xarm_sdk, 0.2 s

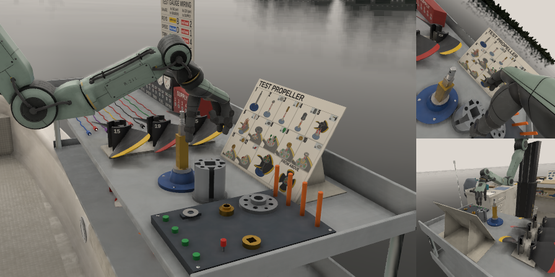R 697 65 1072, 0 0 -100, 88 47 0, 102, tips 19 -4 149, 31 116 150, 8 116 150, -13 48 80. Base. Camera 424 -1087 1466, 22 92 -33, 97 -23 1
arm.set_servo_cartesian([697.2, 65.3, 1072.5, -179.9, 0.1, 117.9])
arm.set_gripper_position(751)
arm.move_thumb(19.4, -4.5, 149.1)
arm.move_index(31.0, 116.3, 150.4)
arm.move_middle(8.2, 116.4, 150.1)
arm.move_ring(-13.3, 48.1, 80.0)
base.move(0.0, 0.0, 0.0)

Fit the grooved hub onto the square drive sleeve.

arm.set_servo_cartesian([701.2, 57.8, 1053.9, -180.0, -0.1, 122.7])
arm.move_thumb(19.4, -4.4, 149.2)
arm.move_index(30.9, 116.4, 150.4)
arm.move_ring(-13.3, 48.1, 80.1)
